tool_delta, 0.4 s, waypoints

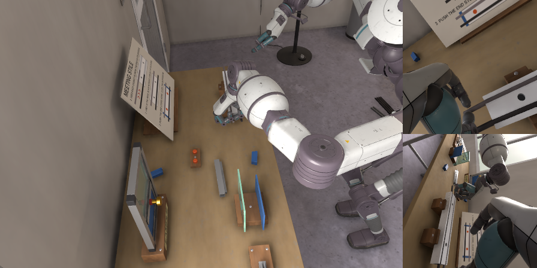R 169 822 1329, -69 71 11, -30 -16 -94, 47, tips 22 11 154, 22 104 155, 9 55 93. L 38 965 999, 34 94 2, 93 -33 15, 2, tips 24 -42 133, 27 -74 135, 9 -54 87. Base. Camera 1024, -7 71 70, 100 10 0

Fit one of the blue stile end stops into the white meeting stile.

R500500500500500500501t500500500i500500500m500500500 L499500452500500500507t500504501i499495500m500500506 B500500500
